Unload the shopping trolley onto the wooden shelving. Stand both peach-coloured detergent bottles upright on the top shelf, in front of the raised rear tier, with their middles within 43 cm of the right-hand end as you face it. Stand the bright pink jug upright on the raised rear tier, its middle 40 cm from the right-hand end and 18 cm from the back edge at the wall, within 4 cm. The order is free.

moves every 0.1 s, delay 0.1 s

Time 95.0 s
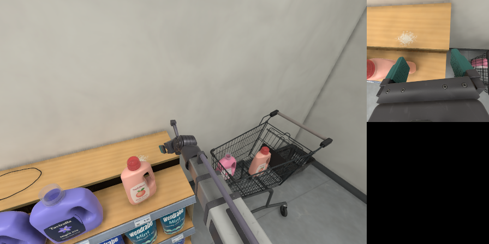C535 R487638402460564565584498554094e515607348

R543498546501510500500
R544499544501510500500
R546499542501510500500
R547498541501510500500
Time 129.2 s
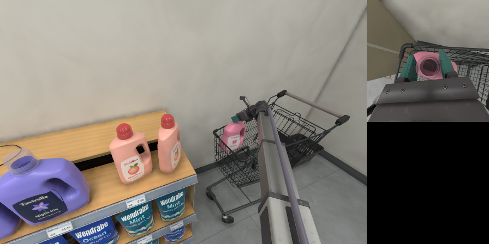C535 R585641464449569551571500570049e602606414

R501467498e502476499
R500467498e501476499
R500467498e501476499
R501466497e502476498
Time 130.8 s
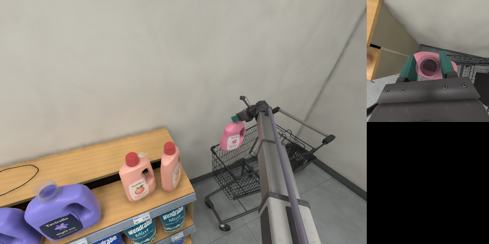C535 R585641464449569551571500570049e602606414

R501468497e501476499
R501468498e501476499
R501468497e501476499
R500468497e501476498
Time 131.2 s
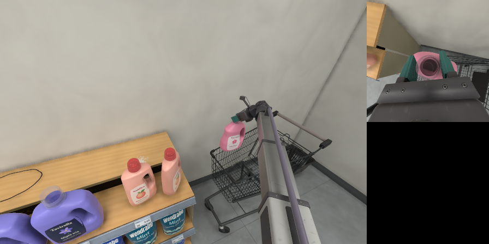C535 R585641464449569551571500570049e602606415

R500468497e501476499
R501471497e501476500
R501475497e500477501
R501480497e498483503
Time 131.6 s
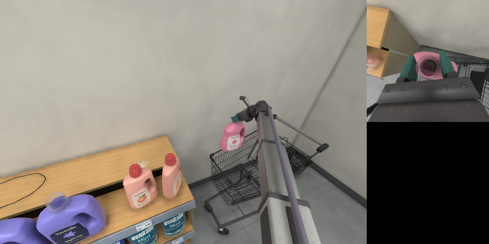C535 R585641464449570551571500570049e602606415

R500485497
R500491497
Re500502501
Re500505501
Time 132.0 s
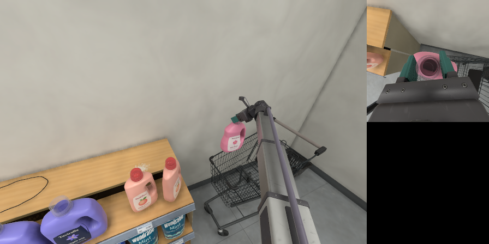C535 R585642464450571550571500570049e601607415

Re500505501
Re500505501
Re500505501
Re501505501
Re500505501
Re500505501
R497498497e497505500
R492498495e492505498
R484498493e485504496
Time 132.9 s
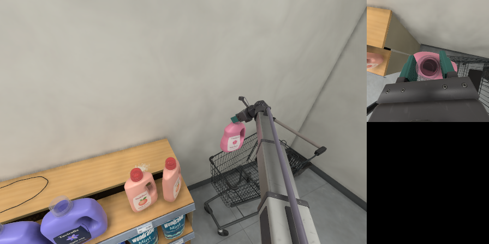C535 R583642464451571550571500570049e600607415

R477498491e480504494
R467498489500499500500e471504492
R458498486e463504490
R449497484
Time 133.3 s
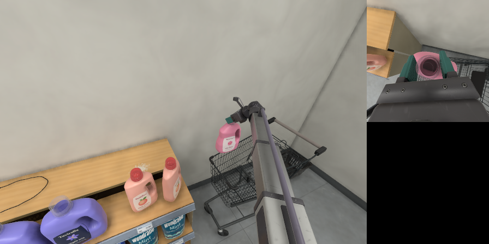C535 R571642460450571550571500571049e589607411

R445497483499499501500e452504486
R443498483e450504486
R443498483500499500500
R443498483e449504485
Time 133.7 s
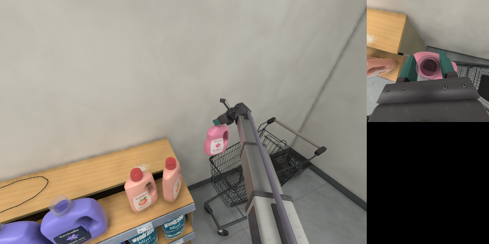C535 R548642455450571549570501571049e570607406

R442498483501499500500e449504485
R443498483e451505486
R443498483500499500500
R444498483
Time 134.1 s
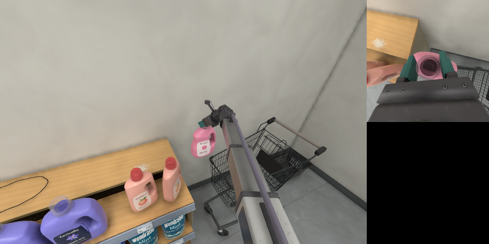C535 R525642449449571549570500572049e549607400

R444498482500499500500e451504487
R443498483500498500500e451504487
R443498483e451504488
R443498483
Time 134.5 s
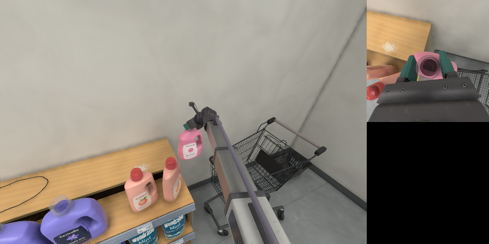C535 R502642443449571548568500573049e530607394

R444498483e451504487
R443498483500499500500e450504488
R443498483e450504489
R443498483e451504489
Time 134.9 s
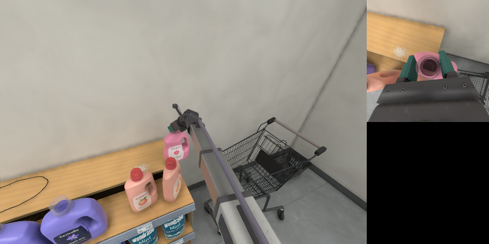C535 R479642437448571548568500573049e510607389

R443498483500499500500e450504489
R444498483e451504489
R444498483e451504490
R445498483500499500500e451504490
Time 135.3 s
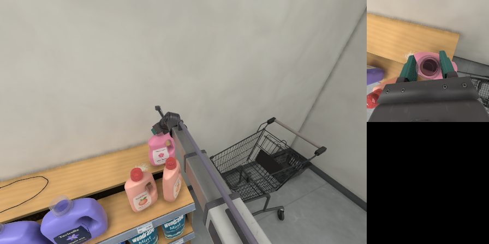C535 R456642432448571547568500574049e491607385

R443498483e450504490
R444497483500498501500e450504490
R443498483e449504490
R444498483e449504490
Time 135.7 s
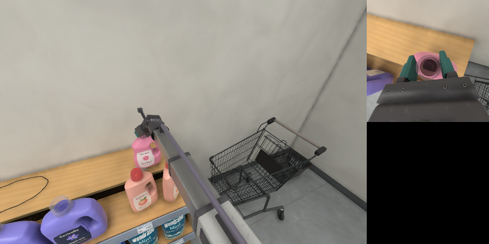C535 R432642426447571547566500575049e471607381

R444498483e448504490
R445497483500499500500
R445497483e449503491
R449498484500499500500e452504492
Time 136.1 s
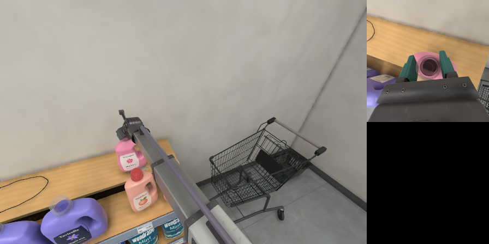C535 R409642420447571546566500575049e450607377

R455499486e458505493
R465498489500499500500
R473498491e473504496
R482498492e481504497
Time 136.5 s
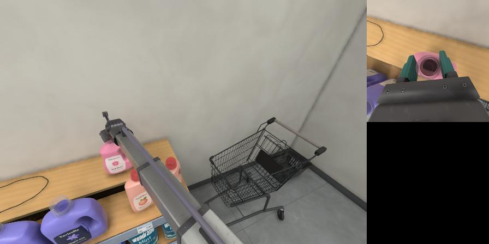C535 R393642416446571546565501576049e436607374

R487498493
R493497495e491503499
Re496504500
Re499505500
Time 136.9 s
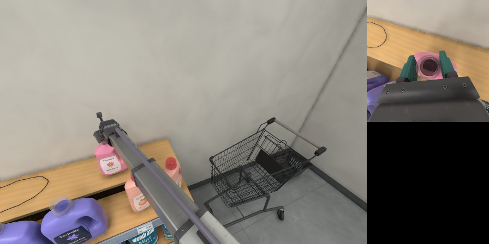C535 R389642415446571546565501576049e432607373

Re500504500
Re500504500
Re500504500
Re500504500
R503499498e503506498
R503504498e503511498
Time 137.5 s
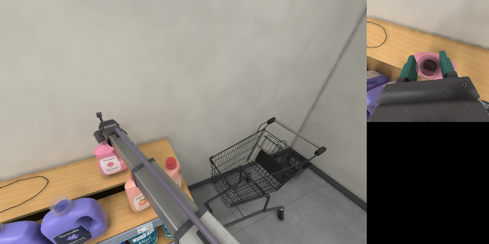C535 R389642415446571546565501576049e432607373

R502511498e501515498
R502515497e501519498
R502513497e503519498
Re500512500
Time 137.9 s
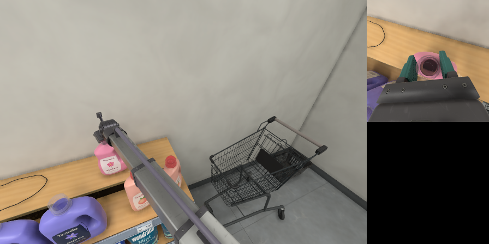C535 R389642415446571546565500576049e432608373

Re499506500
Re499503502
Re499504501
Re499504502
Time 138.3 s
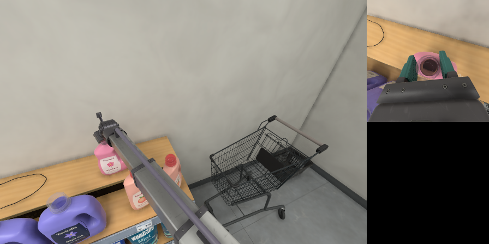C535 R389642415446571546565500576049e432607373

Re499504502
Re499504502
Re499504502
R502498500500500500500e500504501
R501502501501500501540e501504500
R501502501501500501540
R501502501501500501540
R499501502500500500540
R499500500500500500533
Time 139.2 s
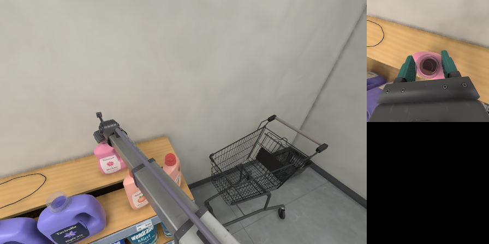C535 R389641415446570547565500576065e432607374

hold
hold
hold
hold
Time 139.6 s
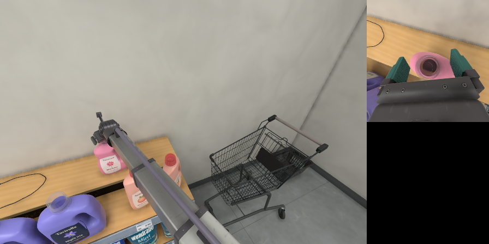C535 R388641415446570547565500576093e432607374

hold
R500499500
R500495500e500495500
R501488500e500488500
R501480500e501481500
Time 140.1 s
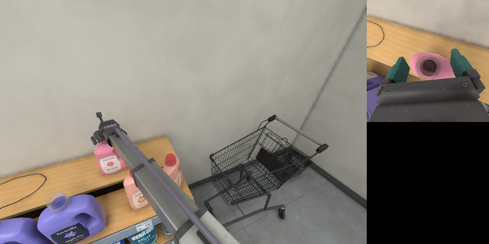C535 R388641415446570547565500576093e432606374

R500473500e501477499
R500468500e502475498
R500469500e502476498
R500470500e501476499
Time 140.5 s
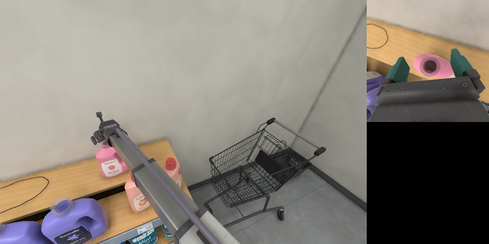C535 R389640415445569547565500576093e432606373

R500471500e500476500
R500472500e500476500
R500472500e500476500
R500472500e500476500
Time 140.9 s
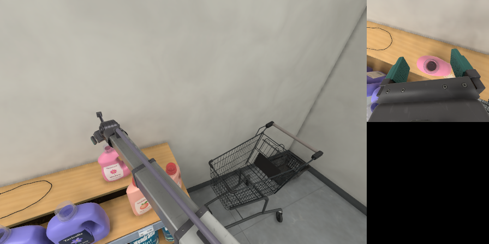C535 R389640415445568547565500576093e432606373

R500474500e499476501
R500479500e498477502
R500487500e498484502
hold
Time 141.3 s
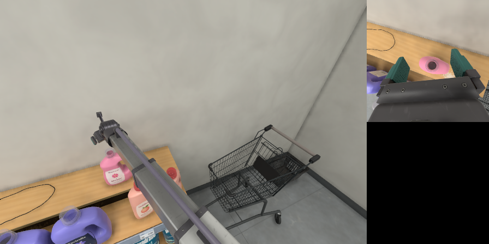C535 R389641415446570547565500576093e432606374

hold
hold
hold
hold
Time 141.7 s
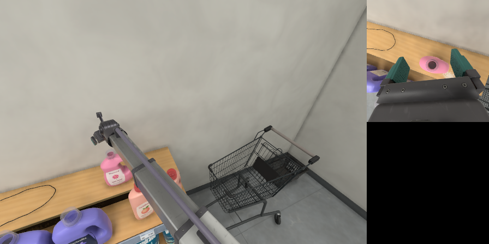C535 R389641415446570547565500576093e432607374

hold
hold
hold
hold
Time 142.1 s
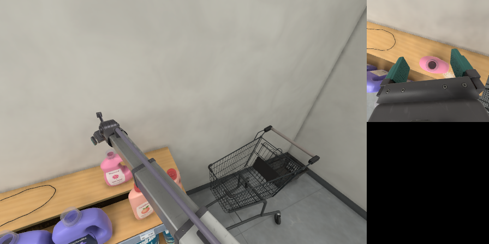C535 R389641415446570547565500576093e432607374

hold
hold
hold
hold
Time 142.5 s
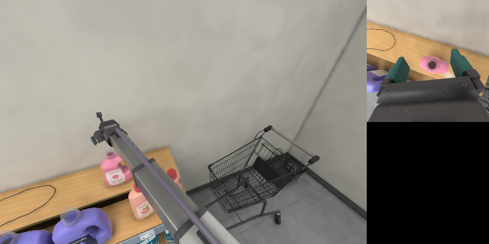C535 R389641415446570547565500576093e432607374

done
